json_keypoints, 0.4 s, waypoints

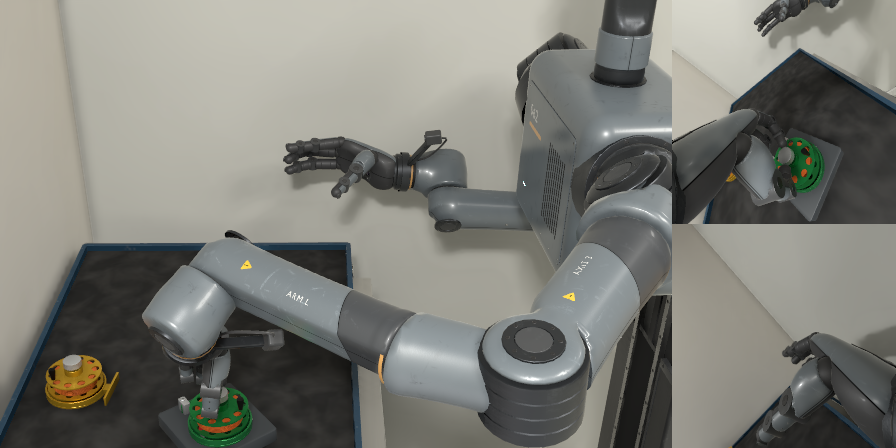R 422 -244 166, 81 58 -6, 58 -79 21, 96, tips 17 -13 122, 29 106 123, 6 107 125, -18 107 121. L 565 182 66, 1 1 -100, -6 100 1, 13, tips 16 -26 107, 26 -67 109, 6 -44 69, -13 -40 61. Base. Camera 472 1053 783, -6 -87 -48, -100 6 0
{"right": {"points": [324.5, -313.4, 173.9, 388.6, -198.3, 154.0, 455.6, -289.7, 178.7], "thumb": [16.8, -12.7, 121.9], "index": [29.1, 106.0, 123.5], "middle": [5.6, 107.0, 124.6], "ring": [-18.0, 106.8, 121.1]}, "left": {"points": [564.3, 181.1, 186.1, 564.2, 198.9, 66.2, 566.1, 165.5, 65.9], "thumb": [16.4, -25.7, 107.1], "index": [25.8, -67.4, 109.2], "middle": [5.6, -43.9, 68.7], "ring": [-13.2, -40.2, 61.0]}, "base": [0.0, 0.0, 0.000]}

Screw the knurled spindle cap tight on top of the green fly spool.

{"right": {"points": [324.5, -313.7, 173.8, 388.6, -198.6, 153.8, 455.6, -290.1, 178.5]}, "left": {"points": [563.2, 183.6, 185.9, 554.2, 193.4, 65.8, 573.8, 174.5, 65.9], "thumb": [17.4, -29.7, 108.1], "index": [25.8, -62.5, 109.2], "middle": [5.6, -43.9, 74.7], "ring": [-13.2, -40.2, 67.0]}, "base": [0.0, 0.0, -0.001]}
